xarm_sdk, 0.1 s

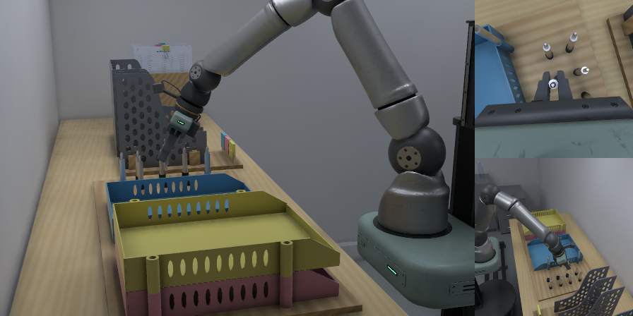R 537 -339 96, 47 -11 -88, -22 -98 0, 12. Camera 683 1134 468, -21 -94 -25, -97 22 -1
arm.set_servo_cartesian([537.5, -339.4, 95.7, 180.0, -28.8, -12.6])
arm.set_gripper_position(90)

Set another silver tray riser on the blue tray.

arm.set_servo_cartesian([527.3, -301.0, 119.3, 180.0, -28.8, -10.8])
arm.set_gripper_position(0)
